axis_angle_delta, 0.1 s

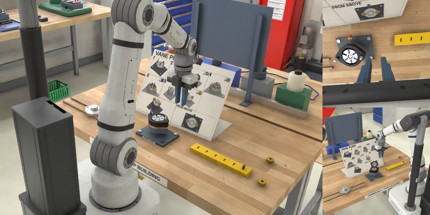R 470 116 1038, 0 1 -100, 10 -100 -1, 19. Base. Camera -474 -720 1675, 63 62 -47, 72 -70 3

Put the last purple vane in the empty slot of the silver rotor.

position: 0.6 -5.6 -0.5; rotation: -0.99 0.14 0.02 0.4
base: 0.0 0.0 0.0
